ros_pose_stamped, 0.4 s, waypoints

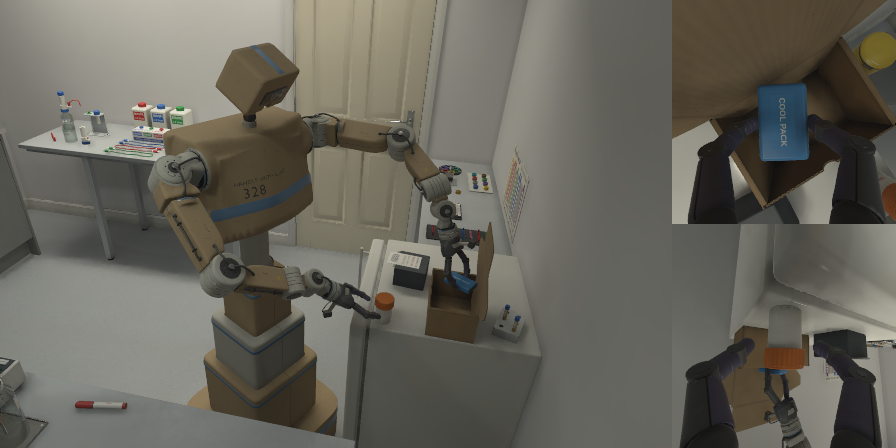R 434 102 62, 44 71 -55, -85 53 1, 69, tips 0 -43 146, 0 43 147. L 606 327 133, 42 -2 -91, -4 -100 0, 52, tips 0 34 146, 0 -35 146. Base. Camera 1064 -837 991, -56 67 -49, 75 66 4
right_pose: {position: {x: 0.4337, y: 0.1023, z: 0.0621}, orientation: {x: -0.426, y: 0.770, z: 0.233, w: 0.415}}
right_gripper: {position: 0.0687}
right_thumb: {thumb_x: 0.0000, thumb_y: -0.0427, thumb_z: 0.1461}
right_index: {index_x: 0.0000, index_y: 0.0426, index_z: 0.1466}
left_pose: {position: {x: 0.6060, y: 0.3272, z: 0.1326}, orientation: {x: 0.976, y: -0.018, z: 0.217, w: 0.004}}
left_gripper: {position: 0.0520}
left_thumb: {thumb_x: 0.0000, thumb_y: 0.0336, thumb_z: 0.1457}
left_index: {index_x: 0.0000, index_y: -0.0350, index_z: 0.1464}
base: {forward: 0.0000, left: 0.0000, turn_left: 0.000}

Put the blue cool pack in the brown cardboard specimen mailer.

right_pose: {position: {x: 0.4336, y: 0.1024, z: 0.0621}, orientation: {x: -0.426, y: 0.770, z: 0.233, w: 0.415}}
right_gripper: {position: 0.0683}
right_thumb: {thumb_x: 0.0000, thumb_y: -0.0430, thumb_z: 0.1456}
right_index: {index_x: 0.0000, index_y: 0.0423, index_z: 0.1466}
left_pose: {position: {x: 0.6074, y: 0.3265, z: 0.0644}, orientation: {x: 0.976, y: -0.017, z: 0.219, w: 0.008}}
left_gripper: {position: 0.0374}
left_thumb: {thumb_x: 0.0000, thumb_y: 0.0161, thumb_z: 0.1413}
left_index: {index_x: 0.0000, index_y: -0.0098, index_z: 0.1400}
